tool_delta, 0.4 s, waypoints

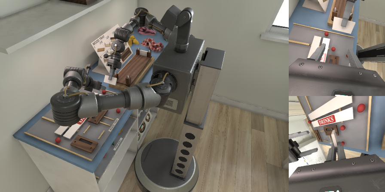R -196 760 1007, -23 80 -56, 31 60 74, 7. L -253 740 898, 25 74 63, 92 0 -38, 71. Base. Camera 948, 2 67 74, 100 -3 0

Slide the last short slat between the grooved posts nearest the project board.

R503632418496500500493 L368454482500443500480 B500500500
